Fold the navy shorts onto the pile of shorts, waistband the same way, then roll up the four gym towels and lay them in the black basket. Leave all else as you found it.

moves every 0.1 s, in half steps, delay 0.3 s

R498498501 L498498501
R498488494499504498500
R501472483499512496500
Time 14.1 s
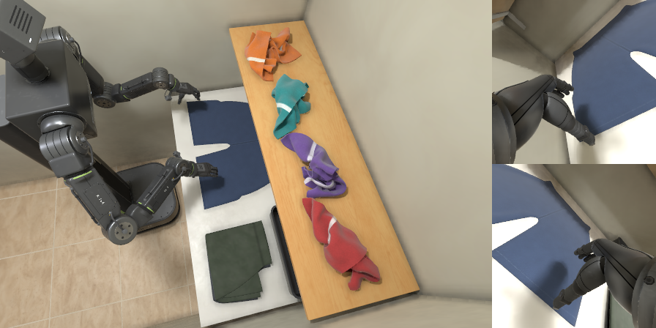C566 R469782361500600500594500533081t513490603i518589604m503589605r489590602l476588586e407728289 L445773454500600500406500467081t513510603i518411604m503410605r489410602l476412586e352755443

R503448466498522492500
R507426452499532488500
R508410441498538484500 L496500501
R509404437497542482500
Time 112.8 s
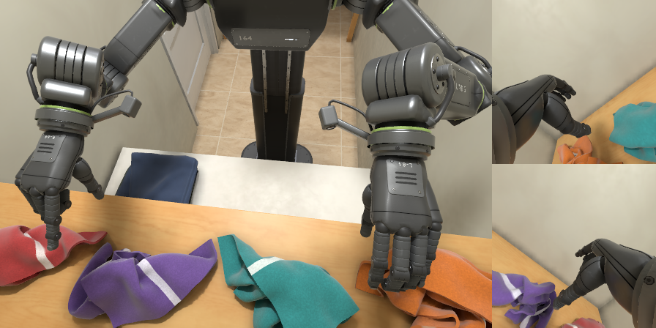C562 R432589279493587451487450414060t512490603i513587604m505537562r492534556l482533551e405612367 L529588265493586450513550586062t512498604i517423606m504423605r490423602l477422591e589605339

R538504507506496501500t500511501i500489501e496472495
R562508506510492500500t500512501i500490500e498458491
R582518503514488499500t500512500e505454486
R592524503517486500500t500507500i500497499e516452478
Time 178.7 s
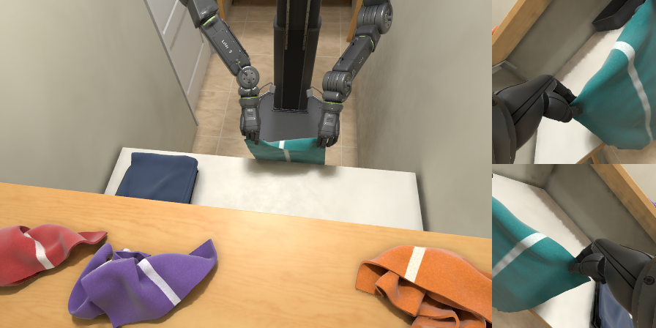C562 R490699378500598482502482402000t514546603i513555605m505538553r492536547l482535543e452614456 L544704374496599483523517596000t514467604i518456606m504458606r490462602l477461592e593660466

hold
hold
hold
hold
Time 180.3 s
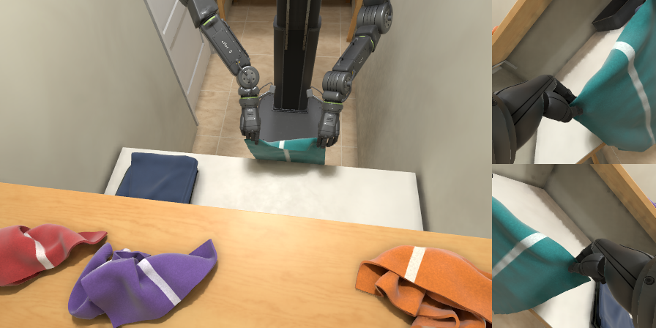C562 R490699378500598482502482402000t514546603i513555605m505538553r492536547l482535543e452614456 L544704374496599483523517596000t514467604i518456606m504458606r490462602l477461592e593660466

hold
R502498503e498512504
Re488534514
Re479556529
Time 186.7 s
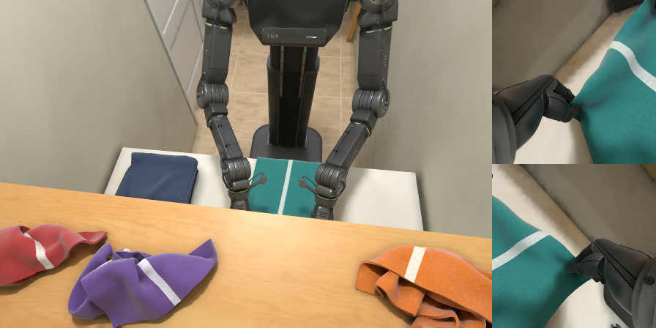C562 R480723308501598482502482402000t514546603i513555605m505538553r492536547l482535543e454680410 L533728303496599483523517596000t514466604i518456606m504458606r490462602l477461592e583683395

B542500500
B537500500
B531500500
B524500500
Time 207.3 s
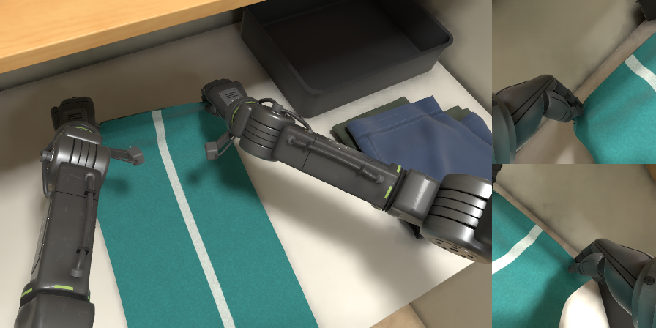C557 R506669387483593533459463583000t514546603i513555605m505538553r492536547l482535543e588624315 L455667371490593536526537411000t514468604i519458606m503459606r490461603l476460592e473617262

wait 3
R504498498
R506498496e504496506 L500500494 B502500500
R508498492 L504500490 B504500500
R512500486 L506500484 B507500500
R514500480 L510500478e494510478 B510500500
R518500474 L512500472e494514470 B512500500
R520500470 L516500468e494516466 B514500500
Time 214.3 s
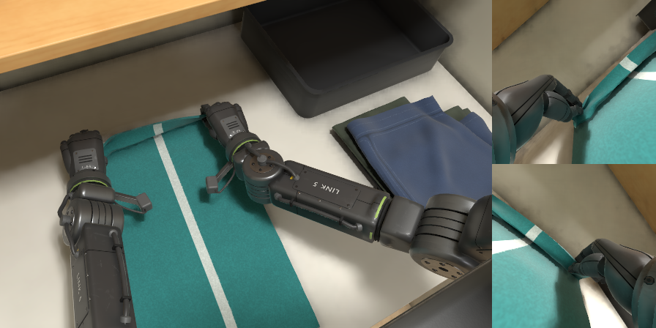C557 R505679387471578556465437570000t514546603i513555605m505538553r492536547l482535543e587632312 L456677367483578561522563426000t514467604i519457606m503459606r490461603l476460592e487632256

hold
R502498498
hold
hold
R502496498 L500498496
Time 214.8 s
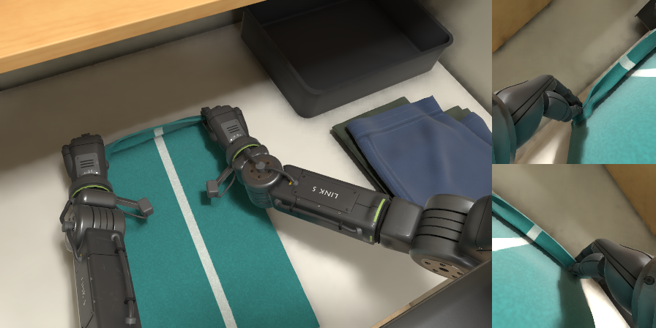C557 R505680387471577557466436569000t514546603i513555605m505538553r492536547l482535543e587632312 L457678367482577562522564426000t514466604i519457606m503459606r490461603l476460592e489632257

R502494496 L502494494
R504492492 L504490492
R506492488 L508488488
R506494486 L508492484
R506496486 L508494484
R506498488 L508498484
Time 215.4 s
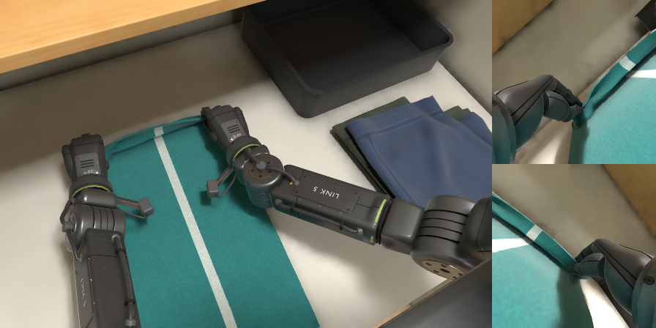C557 R506680387471577557466436569000t514546603i513555605m505538553r492536547l482535543e587632311 L457677367482577562522564426000t514466604i519457606m503459606r490461603l476460592e489632256

R506500490 L506502486
R504500492 L504502488
hold
L502500494
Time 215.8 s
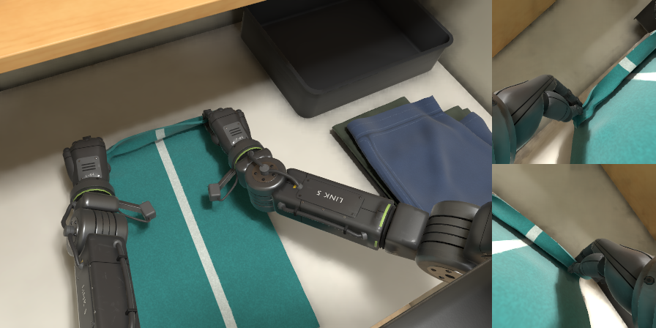C557 R506679385471577557466436569000t514546603i513555605m505538553r492536547l482535543e589632310 L458676364482577561522564426000t514466604i519457606m503459606r490461603l476460592e489633252

hold
hold
hold
hold
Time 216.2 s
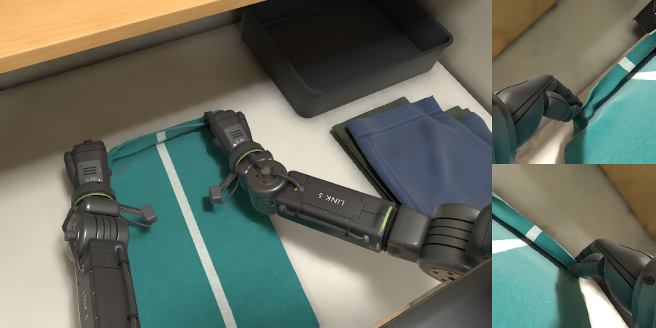C557 R507679384471577557466436569000t514546603i513555605m505538553r492536547l482535543e589633309 L458676363482577562522564426000t514466604i519457606m503459606r490461603l476460592e489633251

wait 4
R500496500 L500496500
R500494502498500498500 L500494502498500498500
R500490504494502496500 L498490506494500498500
R500486506492502496500 L496486510492500498500
R498486508490502494500 L494484514488500498500
R496488508488500494500 L494486516486500496500
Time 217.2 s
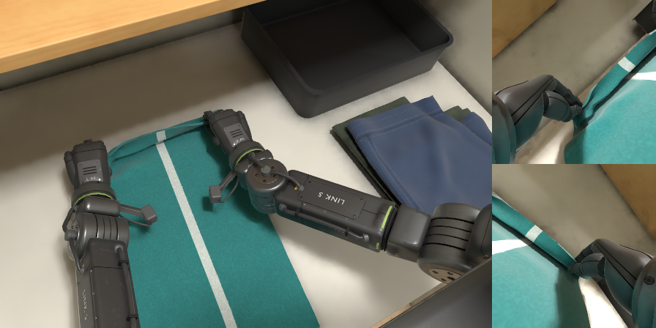C557 R507679384471577556465437569000t514546603i513555605m505538553r492536547l482535543e589633309 L458676363483577561522563426000t514466604i519457606m503459606r490461603l476460592e489633251

R496490510486500492500 L494490516484500496500
R496494508484500492500 L494494514484500494500
R498496506486500494500 L496496512486500496500e456482516
R500496504488498494500 L496496508488500496500e462484514
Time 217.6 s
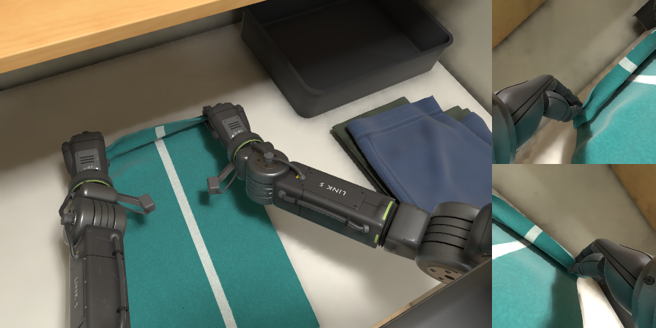C557 R506677385474582552464442573000t514546603i513555605m505538553r492536547l482535543e589633309 L458674365484581556523558422000t514466604i519457606m503459606r490461603l476460592e485632252

R500496502
L500498500
L500498500498500500500
hold
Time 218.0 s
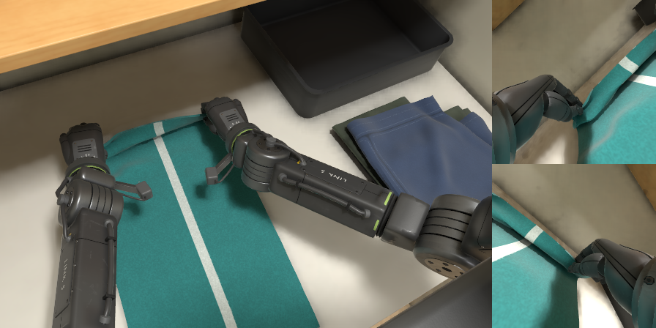C557 R506677386477586545462449577000t514546603i513555605m505538553r492536547l482535543e588632311 L457674367486586549525551418000t514466604i519457606m503459606r490461603l476460592e478630254

hold
hold
R502496498498502500500t505531478i507464480 L502498496498500500500t504465477i496524487m501511493r499499500l500498500
R502494496494502498500t501512492i503478491m500498503r500499503l500500501 L504500492494500498500t501482491i498509495m500500497r499493500l499492501
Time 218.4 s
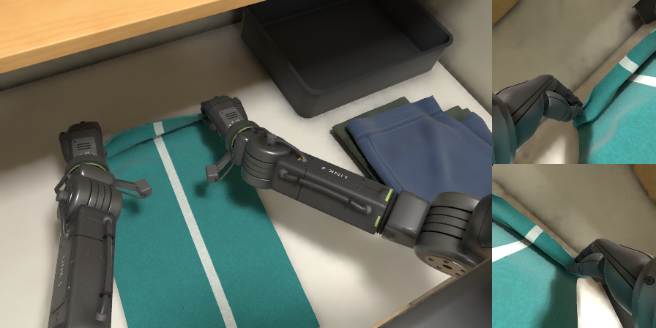C557 R506677386477587544461450577000t514546603i513555605m505538553r492536547l482535543e589631312 L457674368486587548525550417000t514466604i519457606m503459606r490461603l476460592e477629255

R504492494490500496500t499487501i500496499m500498506l500499503 L504500490490500498500t499505499i499491500m500488499r499485500l499484501
R506492490488500494500t499479502i500503501m500499508r500499505l501498504 L506500486488500496500t498513501i499487500m500487500r500485500l500484500
R506494488488500494500t499476501i500504501l500499503 L508502486488500496500t498516501i499486499m501485500
R506498486488500494500t499481500 L510504484488500496500i500491499m500491500r501492500l501494499
R504500486490500494500t500492500m500500502r500500502l500500501 L510504484488500496500t500505500i500497499m500496499
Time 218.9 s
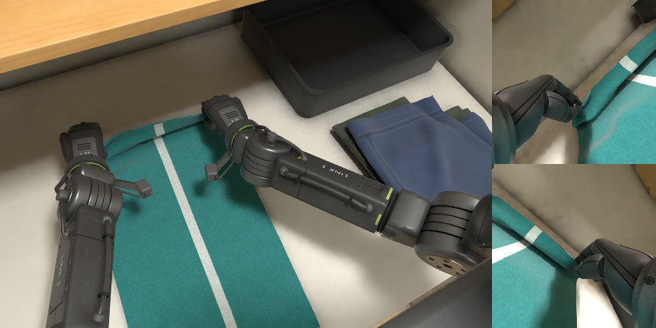C557 R506676386478588542461452579000t513541603i513554605m505536556r492535549l482535544e589631313 L457674367487588546525548416000t514466603i518453606m503455605r489455602l475453593e476629255

R506502486490500494500t500499500l500500501 L508504484488500496500t501500500i500501500l501498500
R506500486492500496500t500502500m500500501r500500502l500500501 L508506484490500498500t500499500m500501500r500499500
R506500486492500496500l500500501 L510506486490502498500t500499500
R506502484492500496500 L510506486490500498500
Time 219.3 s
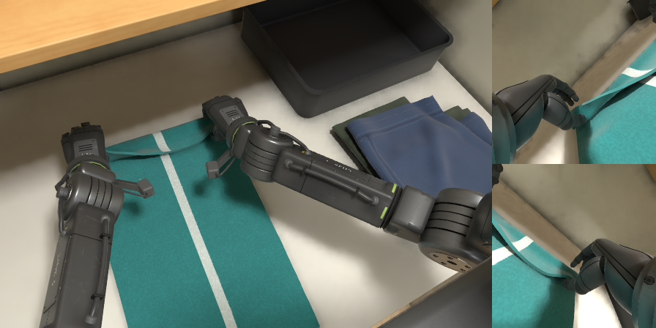C557 R507676384481591536459459582016t512518604i513558606m505536562r492534553l482534547e590631314 L458675364488591540526542413027t512481604i518441605m503441605r489442602l476441592e473628254

R506502484492500496500 L510504486492500496500
R506502484492500496500r500499501 L508504486492500498500
R506502486492500496500l500500501 L508504486494500498500
R506502490l501499501 L506502488494500498500
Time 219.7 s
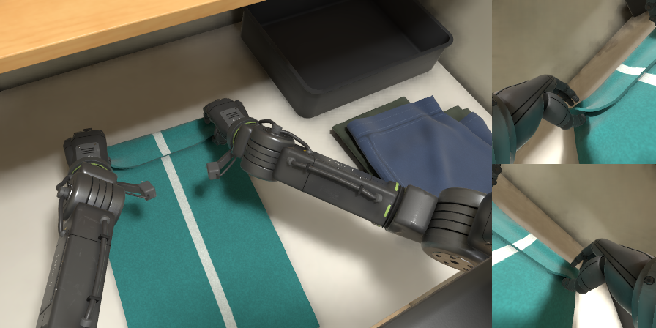C557 R508677382484593532459464584014t513520604i513558606m505536562r492534555l482534549e591631314 L459676362490593535527536411025t513480604i518442605m503442605r490441602l477440592e472628253

R504502492
R504500494498500500500 L504500494
hold
L502500498
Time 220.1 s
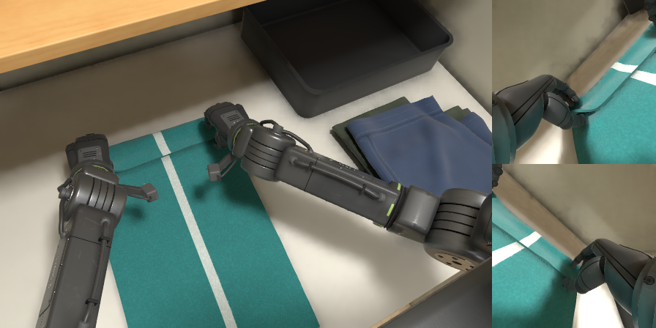C557 R508677380486595528458468585014t513520604i513558606m505536562r492533556l482534549e592631314 L460677360491595531527532409025t513480604i518442605m503442605r490441602l477440592e471628252

hold
hold
hold
R502492498496498498500 L504490494496500498500t500506500i500494500m500494500r500494500l500494500
R500482498490498498500 L506482492492500496500
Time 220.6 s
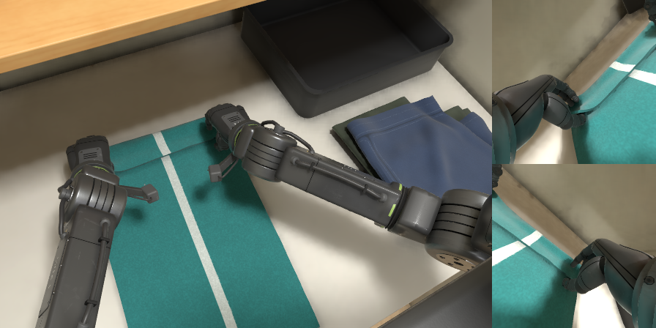C557 R509677379486595527458469585014t513520604i513558606m505536562r492533556l482533550e592631314 L461677360491595530527531409025t513480604i518442605m503442605r490441602l477440592e471628251

R496470502480494494500 L510468494482500490500
R490462506472492492500 L510464500472502486500
R480462516464490488500 L514462514466502482500
R474468524460488486500 L518468526462502482500
R468480532458486484500 L518480538462502480500
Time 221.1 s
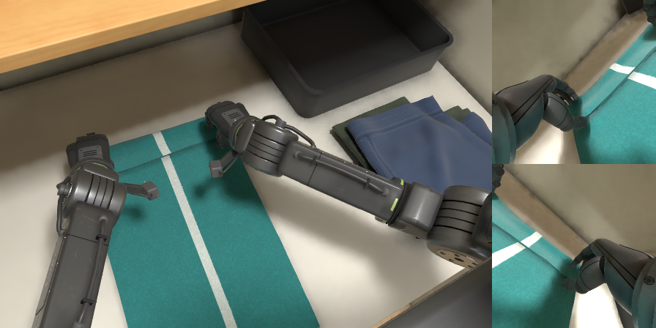C557 R509676379487596523456474586014t513520604i513558606m505536562r492533556l482533550e593630316 L461675359493596526528527408036t513485604i518437605m503436605r489436602l477435592e469627251

R466488536460486484500 L516488544462504482500
R466496536466488486500 L512498542466504484500
R470500532472490490500 L508502540472504486500
R476504526478492492500 L506504530478502490500
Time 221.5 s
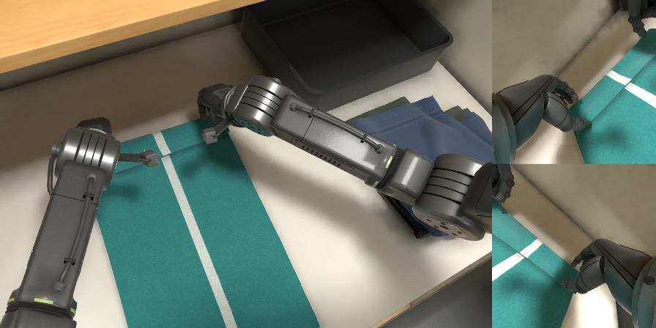C557 R505671382493600502450495586014t513520604i513558606m505536562r492533556l482533550e587625325 L464671362503600507529506404037t513486604i518436605m503436605r489435602l477434592e465622261

R484504518484494494500 L504502522486500492500
R490502510 L504500512492500496500
hold
hold
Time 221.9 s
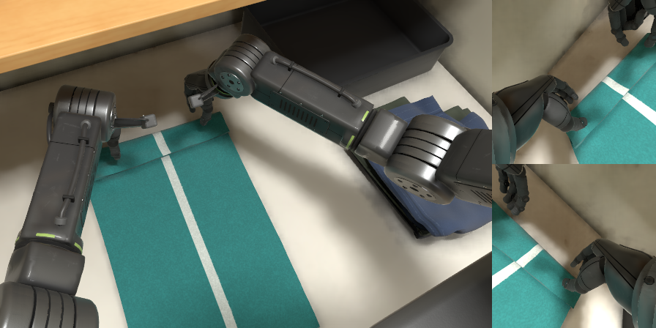C557 R500671387501599484445514582014t513520604i513558606m505536562r492533556l482533550e576618333 L466671368512599490527487405037t513486604i518436605m503436605r489435602l477434592e467615275

hold
hold
hold
hold
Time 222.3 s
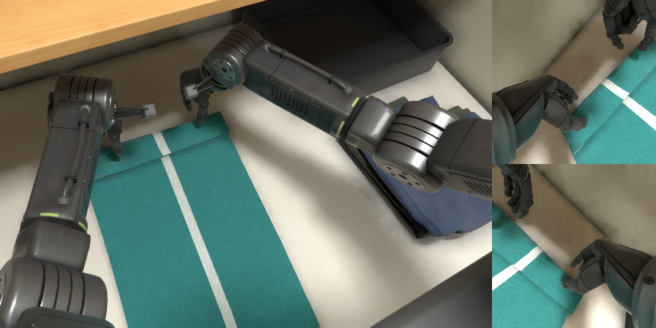C557 R499672388503598480444518581014t513520604i513558606m505536562r492533556l482533550e573615335 L466671369514598486526483405037t513486604i518436605m503436605r489435602l477434592e469614279

R502496496
L500498498
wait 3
Ri500501500
Rt500493501i500509501m500501508r500500503l500500501
Rt500482502i501519501m499511529r499502521l501498512
Rt500474500i502523500m498537541r498523542l499508532
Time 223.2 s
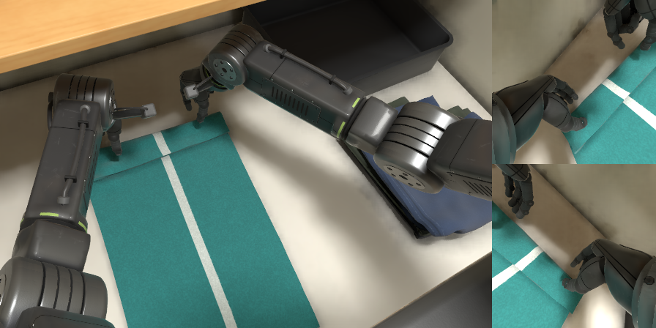C557 R499671388502598480444518581014t513520604i513558606m505536562r492533556l482533550e573615335 L466671369514598486526483405037t513486604i518436605m503436605r489435602l477434592e469613279

Rt500476498i504520498m498549533r498547542l494534539
Ri504513497m500536514r499548524l493554523
Rm500521501r500536505l493545505
Rm500510499r500517498l499524495
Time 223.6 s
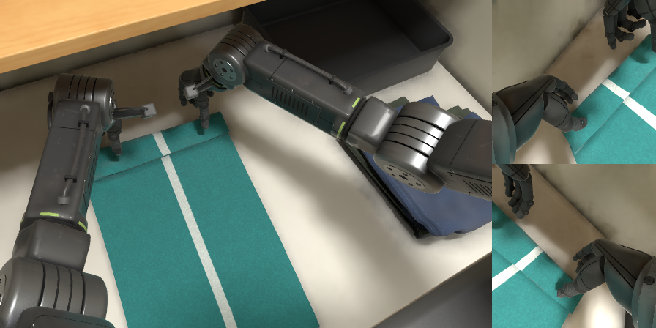C557 R499672388502598480444518581056t512500606i514580606m503557600r490542589l483534573e573615335 L466671369514598486526483405037t513486604i518436605m503436605r489435602l477434592e469613279

Rr500508499l501508496
Rl501503498
hold
R502500498t500507501i500498500m500497499r500498500l500497502 L502500498
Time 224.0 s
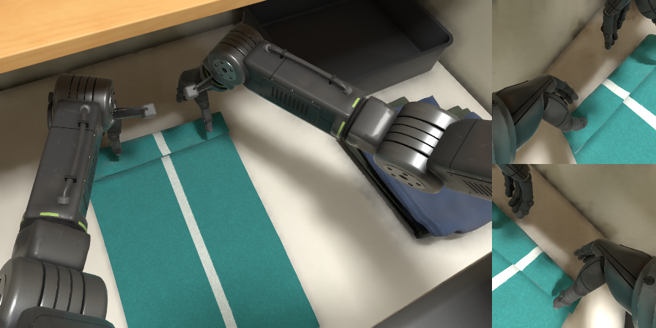C557 R499671388502598480444518581081t512490603i517587605m503588606r490588603l476586587e573615335 L466671369514598486526483405037t513486604i518436605m503436605r489435602l477434592e469613279

R502504498t500513501i500492500m500492500r500492500l500493503 L500504500
R502508496t500515501i500490500m500488500r500489500l500489504 L500508500
R502514494t500513500i500492499m500487500r500489500 L500514502
R504520492t500512500i500491499m500488500r500489500l500491501 L500520502
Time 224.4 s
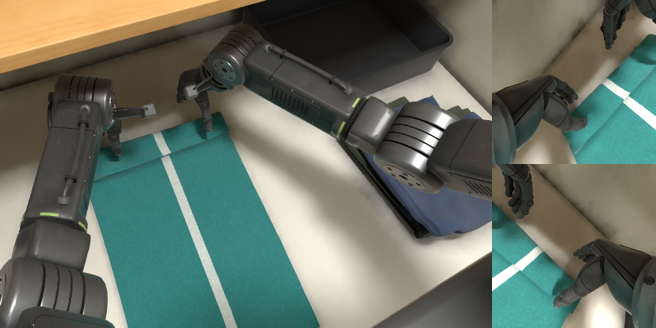C557 R499672388502598480444518581080t512493604i517584606m503588605r490588603l477584588e573615335 L466672369514598486526483405037t513486604i518436605m503436605r489435602l477434592e469613279

R504524492t500507500i500489500m500488500r500489500l500494500 L500524502
R504526494t500504500i500499500m500499500r500493500l500498500 L500526500
R502526496t501514498i500496500m500498500r500494500l500499500 L500524500
R502522496t500501500m500498500r500498500l500497500 L502522498
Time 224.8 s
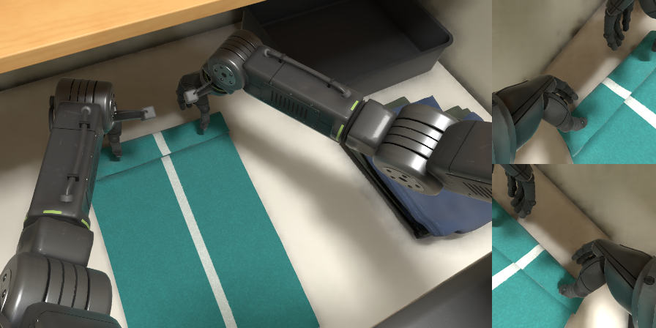C557 R499674387502598480444518581049t512510604i517572605m503572605r490574603l477571592e573616334 L466674370514598486526483405037t513486604i518436605m503436605r489435602l477434592e470613280

R502518496t500500501i500495500m500495500r500496500 L502516498
R502512496t500498501i500499500m500498500 L502512498
Rt501515497i500492499m500497499
Rt500499500i500498500m500498500
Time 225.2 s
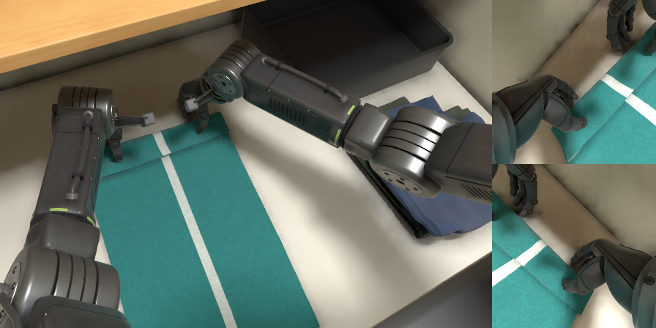C557 R499678387503598480444518581038t513517604i517567605m503568605r490567603l477568592e572616334 L466678370514598486527483405037t513486604i518436605m503436605r489435602l477434592e471613281

Rt500496500m500498500
hold
hold
hold
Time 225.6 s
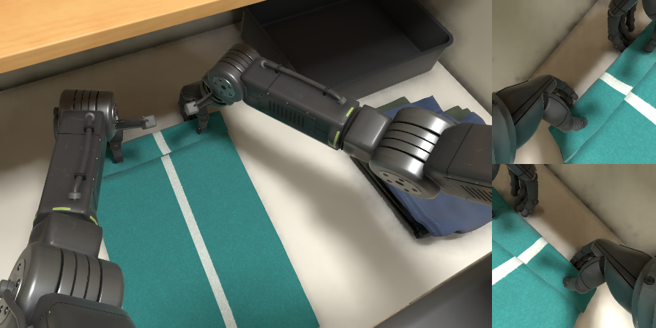C557 R499680387502598480444518581030t513521604i517562605m503565605r490565603l477566591e571616333 L466680371514598486526483405037t513486604i518436605m503436605r489435602l477434592e472613282

Rt500505500i500495500m500495500r500494500l500494500 Lt500494500i500505500m500505500r500505500l500504500
R500498500t500505500 L500500500
R500498502i500495500m500495500r500494500l500494500 Li500505500r500506500
Rt500504500i500495500m500495500r500494500l500495500 L500498502t500496500i500505500m500505500r500506500l500504500
R500500502t500504500i500495500m500495500r500494500l500495500 L500498502t500496500i500505500r500506500l500504500
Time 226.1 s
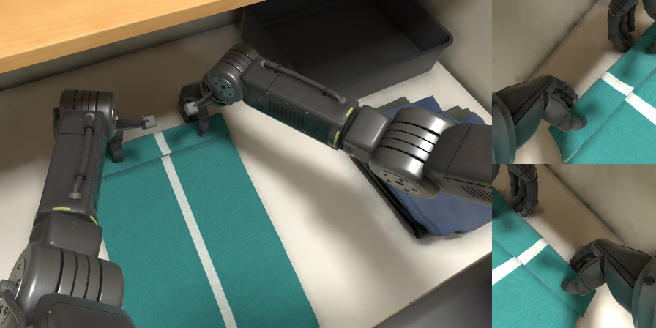C557 R499680387502598480444518581032t513517604i517561605m503562605r490562603l477563592e571616333 L466680371514598486526483405032t513483604i518439605m503438605r489438602l477436592e472613282

R500500502t500504500i500495500m500495500r500494499l500495500 Lt500496500i500505500m500505500r500506500l500504500
Rt500505500i500495500m500495500r500494499l500495500 L500498500t500495500i500506500m500505500r500506500l500505500
Rt500505500i500495500m500495500r500494500l500495500 Lt500495500i500506500m500505500r500506500l500505500
Rt500505500i500495500m500495500l501495500 Lt500494500i500506500m500505500r500506500l500506500
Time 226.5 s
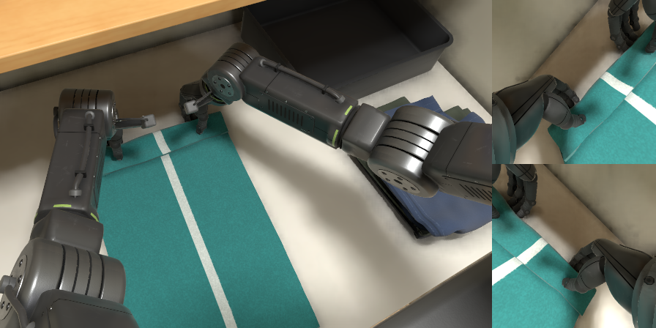C557 R499680387502598480444518581021t513521605i517555605m503556605r490554603l476557592e571616333 L465680371514598486526483405023t513479605i518444606m503444605r489445603l477441592e472612283

Rt500506500i500494500m500495500r500495500l501495500 Lt500493500i500507500m500505500r500506500l500506500
Rt499507500i500494500m500495500r500495500l500495500 Lt500493499i500507499m500505500r500506499l500506500
Rt499508499i500493500m500495500r500495500l500495500 Lt499492499i500508499m500505500r500506499l500506500
Rt499509499i500493499m500495500r500495500l500495500 Lt499492499i500508499m500505500r500506500l500506500
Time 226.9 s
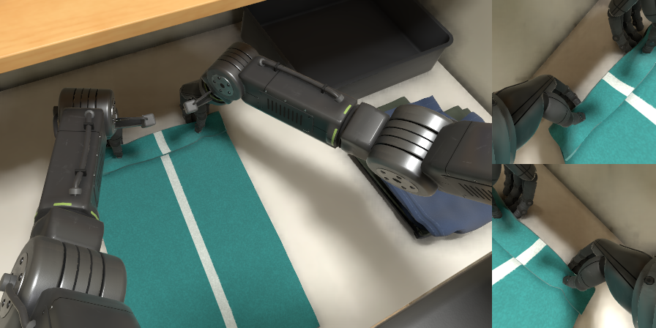C557 R499680388502598480444518581012t513525605i517550606m503550605r490548602l477551592e570615334 L465680371514598486526483405014t513476605i518450606m503450605r489452603l477447592e473612283

Rt500509499i500492498m500494500r500494500l500495500 Lt499493499i500507498m500505500r500505500l500506500
Rt500504499m500493499l500495500 Lt499497499i500508498m500506500l500506500
Ri500496499m500492499 Li499504499m500506499
Rt501524491i499487495m501493496 Lt500487496i499507497m500503498
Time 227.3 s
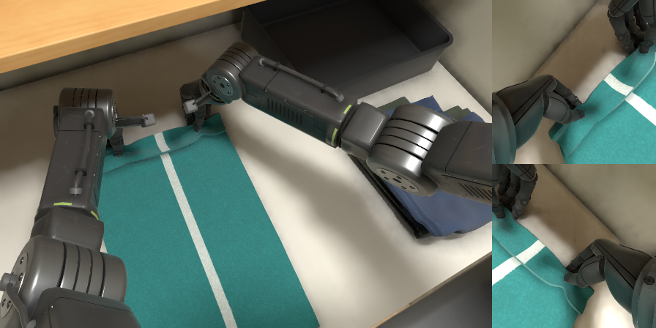C557 R499680388502598480444518581004t513528606i518545606m503546606r490542603l477544592e570615334 L465680371514598486526483405005t513472606i518455606m503455606r489459603l476455592e473612283

Rt504540480i497480490m502490493 Lt502470488i497515493m501506495
R502496498502500502500t506548470i496475486m502488491 L500498496t505457476i497523487m501510493
R502490496506500504500m500486491 L502490494504500502500t506454472i496525486m501512493
R504480492510502506500 L502482492510500504500
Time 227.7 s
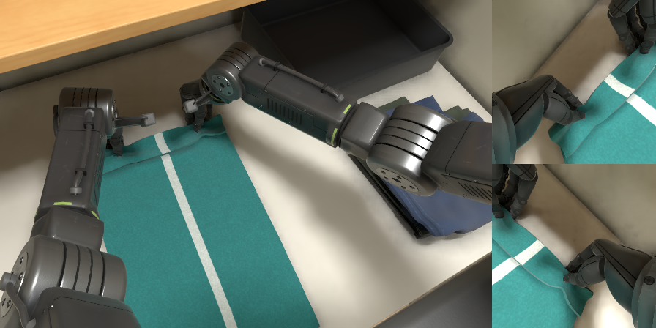C557 R499680388502598480444518581001t514528606i520542606m503543607r490538603l476540592e570615334 L465680372514598486526483405003t513474606i519457606m503458606r489461602l476460592e473612283

R506472488514502510500i496474485 L504470486518498506500t506457472i496526485e474524452
R508464482520502514500e554528487 L506462480524498508500
R512460478526502518500 L510456474530498508500t506457471m501513492
R512460472530504520500 L512458472534496510500
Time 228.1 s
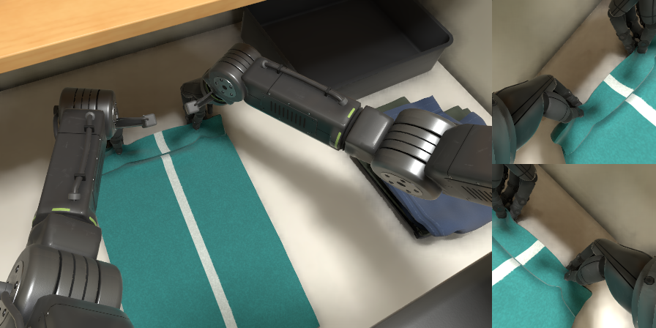C557 R499678387500599483444514582000t513531606i518544606m504544606r490538603l477540592e572616333 L465678371512599489527486405000t513470605i518457606m504457606r489460603l476460592e472613282

R514464468532504522500 L512462468538496510500
R514468466534504524500 L514466466540496510500i496527484
R516476464536504524500 L514474462542498512500
R516480462536504524500 L516480460542496512500
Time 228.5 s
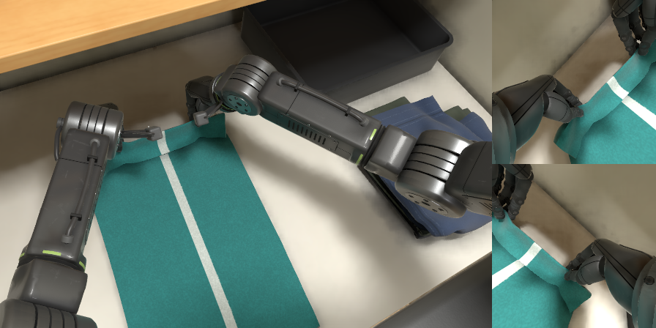C557 R500672385491600498445497583000t513532605i518544606m504544606r490538603l477540592e582622330 L466672368507600505529503404000t513470605i518457606m503457606r489460603l476460592e467618270

R518486460536504524500 L516486460544496512500
R518490460536504526500 L516490460544496512500
R520498458538504526500e531530414 L518498458544496512500
R518504458536504524500e527526416 L518504458542496512500
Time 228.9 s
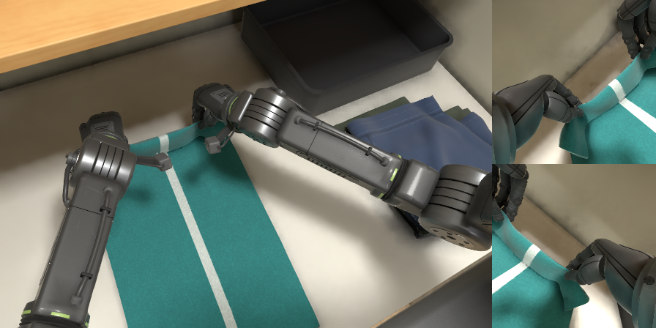C557 R502668380479596517449474582000t513532605i518544606m504544607r490538603l477540592e591628321 L468668363501596527530526408000t513469605i518456606m502457606r489460603l476460592e468625256

R518508458534504522500e521520424 L518510460538496512500
R514510462528502518500e513514436 L514512464532498510500
R512510470522502514500e509510450 L510512472524498508500
R508510478516500510500e504506466 L508512480518498506500t507458472
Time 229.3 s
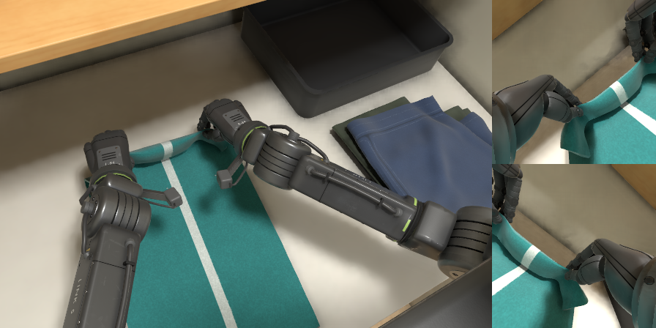C557 R505668374467587536456452576000t513533605i518545606m504544607r490538603l477540592e597633308 L471667358494587549530549418000t513469605i518456606m502457606r489460603l476460592e476631244

L504508488510498504500
hold
hold
hold
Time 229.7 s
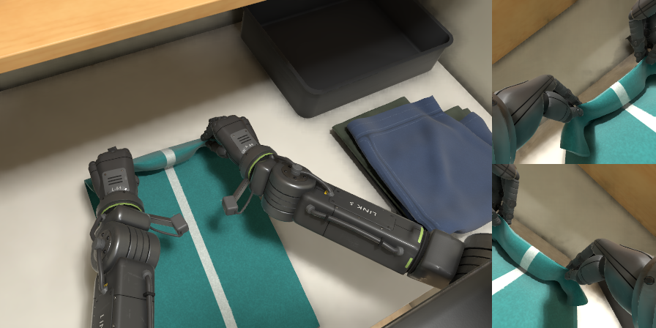C557 R506669370461579546460440569000t513533605i518545606m504545607r490538603l477540592e599635300 L472668354490579560528560425000t513468605i518456606m502457606r489460603l476460592e488635237

hold
R502502494 L504502494
R504506490502500502500e504500498 L506506490502500502500
R506512484504500502500e508500496 L506510486504500502500
R508514482504500504500e510500496 L508516484506500502500
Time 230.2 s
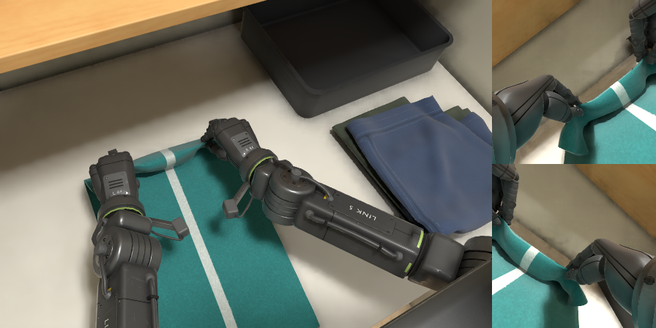C557 R506669370460579547461439569000t513533605i518545606m504545607r490538603l477540592e599635299 L472669354489579561528561426000t513468605i518456606m502457606r489460603l476460592e491635237

R508518480504500502500e508500496 L506520482
R508520480504500502500e508500498 L508522484504500502500
R508522482e508498504 L506522486
R506520486e508498508 L506520488
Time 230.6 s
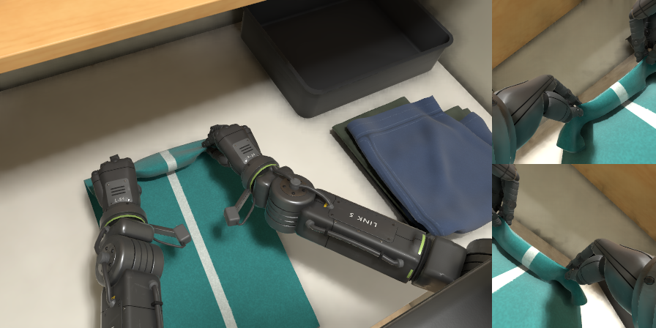C557 R507671368459577548462437568000t513533605i518545606m504545607r490538603l477540592e600635298 L473671352489577563527563427000t513468605i518456606m502457606r489460603l476460592e494636235

R504516490e504498508 L504516490
R504512492 L504514492
L502508496
hold
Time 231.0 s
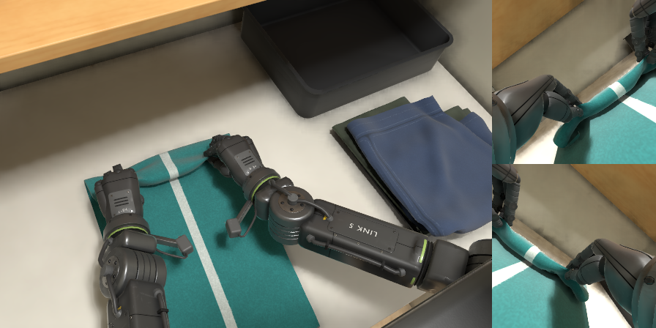C557 R508674365459576550462436567000t513533605i518545606m504545607r490538603l477540592e601635298 L474674350488576563527564428000t513468605i518456606m502457606r489460603l476460592e499636235

L500500498
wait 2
R502498498494500498500t505538476i497476487m501488492r499502500l500502501 L500498498496500498500t505462477i496524487m502511494r500499500l500498500
R502498496490500494500t502518491i499492496m500500497r499510501l498508501 L502498496488500496500t502481491i499508496m501498498r499490501l498490501
R502498494482500488500t499491499i499511499m501512499r498524502l499521501 L502498492480502494500t500507499i499488500m501488500r498479500l498480501
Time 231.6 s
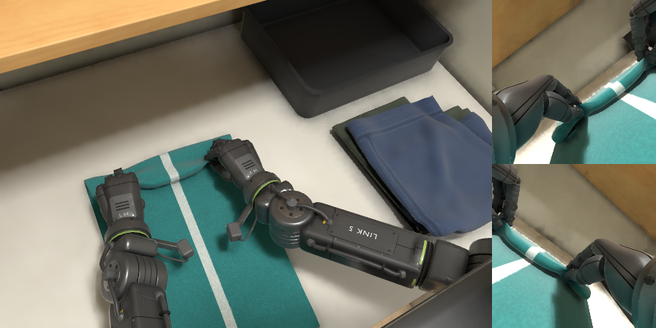C557 R508676364459576550462436567000t513533605i518545606m504545607r490538603l477540592e601635298 L474676349488576563527564428000t513468605i518456606m502457606r489460603l476460592e500636235

R502498490478498484500t499480500i499517499m501518500r500523500l501523499 L504498490474502492500t500517500i499481499m500482500r500482499l501477500
R504498488474496482500t499478500i499519498m502516500r501515499l502517499 L504498488470504490500t500520500i498480498m502483499r501488499l502484499
R504498488472496482500t500486500i500512499m501511500r501507498l502507499 L506500488468504490500t500514500i499487499m501489499r502492499
R504498488470496482500t500496500i500504500m501505500r501503499l501503500 L506498488466504490500t500505500i500496500m501496500l501497499
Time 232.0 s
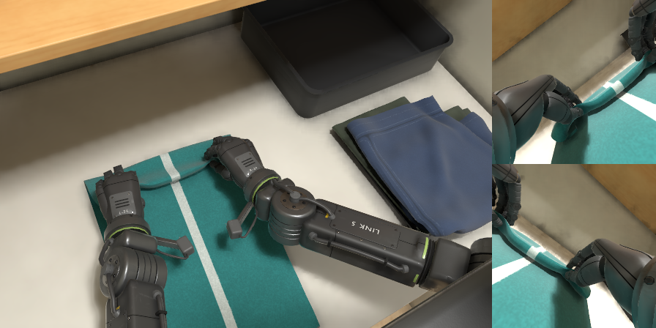C557 R509676364462581545460442571007t513531604i518550606m503551605r488554604l475554593e602635299 L474676349490581558528558424008t513470604i518450606m503448606r487446603l474446593e496636234

R502496490470496480500m500501500 L504496490466504490500e416476517
R502492492470496480500i500499500 L504494492466504490500i500502500m500501500e424474525
R502488496470496480500i500499500 L502490496466504490500t500499500i500501500
R498480502470496480500 L498480502466504490500
